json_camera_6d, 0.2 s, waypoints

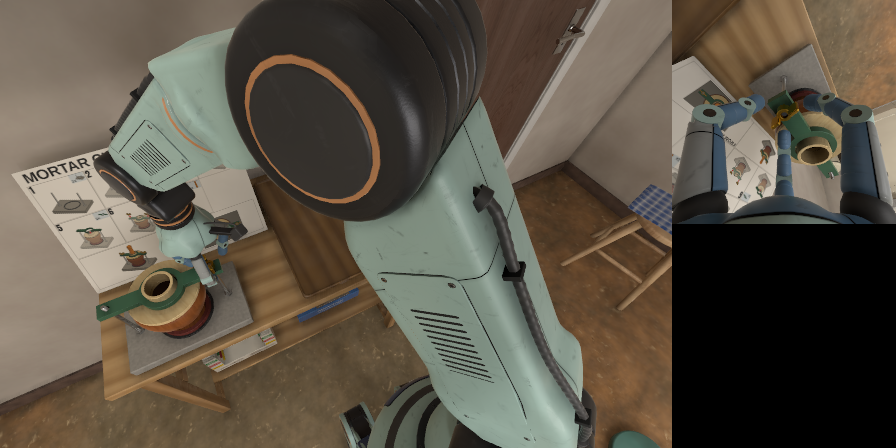R -244 73 601, 0 58 81, -58 67 -47, 51, tips 0 -33 146, 29 17 146, -29 17 147. Base. Camera 706, 0 -58 -82
{"arm": {"position": [-0.244, 0.073, 0.601], "rotation": [0.817, 0.470, -0.334, -0.577, 0.665, -0.475], "gripper": 0.051, "thumb": [0.000, -0.033, 0.146], "index": [0.029, 0.017, 0.146], "middle": [-0.029, 0.017, 0.147]}, "base": [0.000, 0.000, 0.000]}

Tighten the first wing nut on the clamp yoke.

{"arm": {"position": [-0.244, 0.073, 0.601], "rotation": [0.988, 0.123, -0.088, -0.151, 0.805, -0.574], "gripper": 0.051, "thumb": [0.000, -0.034, 0.146], "index": [0.030, 0.017, 0.146], "middle": [-0.030, 0.018, 0.147]}, "base": [0.000, 0.000, 0.000]}
